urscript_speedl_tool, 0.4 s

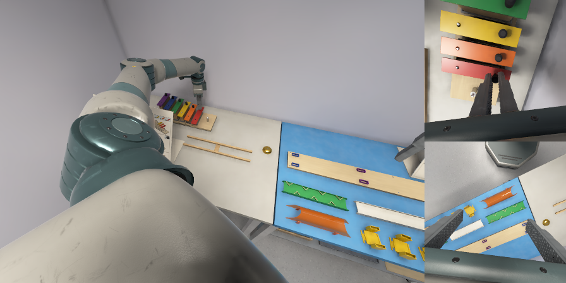R 422 281 127, 0 100 0, -63 0 78, 128. L -78 686 792, 0 100 0, -5 0 100, 13. Base. Head 51 52. Camera 1549, 0 80 61, 100 0 0

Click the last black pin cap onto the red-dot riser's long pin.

speedl(in_tool([0.000, 0.000, 0.000, 0.00, 0.00, 0.00]), a=5) # right
rq_move(0) # right
speedl(in_tool([0.000, 0.001, 0.021, 0.00, 0.00, 0.00]), a=5) # left
rq_move(255) # left
set_base([0.000, 0.000, 0.000])
set_head([0.00, 0.00])
